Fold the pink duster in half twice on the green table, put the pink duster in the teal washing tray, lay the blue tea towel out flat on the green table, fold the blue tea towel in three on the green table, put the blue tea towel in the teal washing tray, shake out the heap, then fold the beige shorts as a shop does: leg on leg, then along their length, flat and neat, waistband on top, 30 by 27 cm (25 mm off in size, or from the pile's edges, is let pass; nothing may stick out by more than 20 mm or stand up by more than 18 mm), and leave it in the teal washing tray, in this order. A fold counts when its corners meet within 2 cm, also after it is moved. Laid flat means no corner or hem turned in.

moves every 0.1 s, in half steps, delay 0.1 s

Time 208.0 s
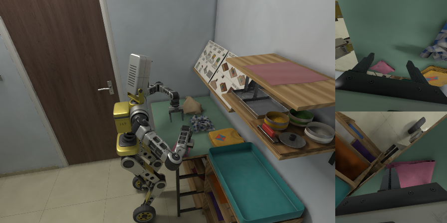C532 R522758506500600500405500532003e499704437 L510736578506594466599500516090e470691659

R476504515
R475508513
R479510511
R486514508e501504502
R494518502
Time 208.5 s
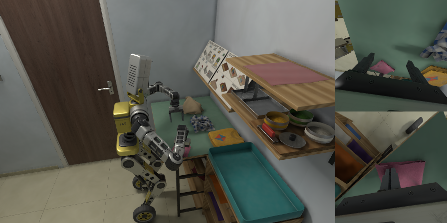C532 R515760510500600500405500532003e500707439 L510736578506594466599500516090e470691659

R500518500
R500514500
hold
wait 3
R501506497
R502506495
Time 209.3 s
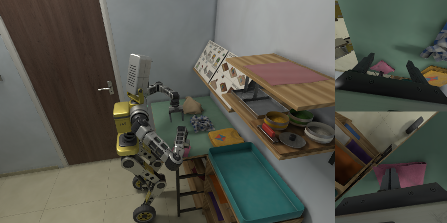C532 R515762510500600499405500532003e500707440 L509736578506594466599500516090e470691659

R504506494
R507506491
R508506488500502500500
R506506489
R506506489
